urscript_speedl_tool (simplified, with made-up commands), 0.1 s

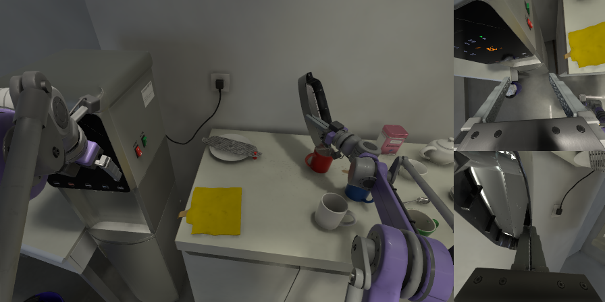R 316 444 740, -47 -4 88, -88 6 -47, 2. L -289 349 355, -18 86 47, 96 25 -10, 80. Camera 854, 0 64 77, 100 0 0

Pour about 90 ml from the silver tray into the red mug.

right: speedl(in_tool([0.001, 0.004, -0.015, 0.01, -0.07, 0.05]), a=5)
right: rq_move(255)
left: speedl(in_tool([0.000, 0.000, 0.000, 0.00, 0.00, 0.00]), a=5)
left: rq_move(1)
